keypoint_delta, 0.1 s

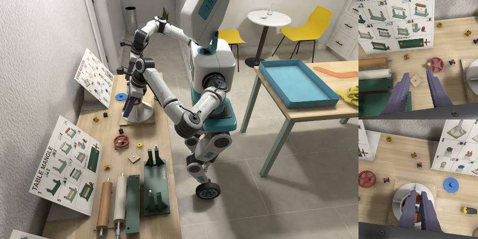R -301 707 1100, -41 91 -4, -12 -1 99, 11. L -246 681 759, -43 90 -8, -18 0 98, 38. Base. Camera 1791, 1 69 72, 100 -1 0

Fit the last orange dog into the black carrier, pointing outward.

R500507501497500510499500488 L500500501 B500500500
